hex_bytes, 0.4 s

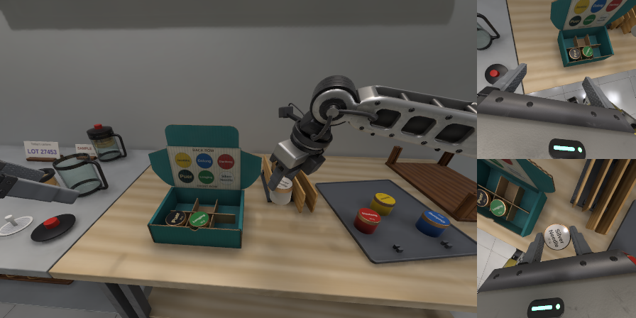R 103 251 344, -21 93 29, 80 -1 59, 51. L -312 179 233, 29 77 57, 89 0 -46, 110. Base. Camera 416, 0 49 87, 100 0 0

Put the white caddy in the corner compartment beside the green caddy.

9F93C58D58778066EA90F800800800800800800000800800800
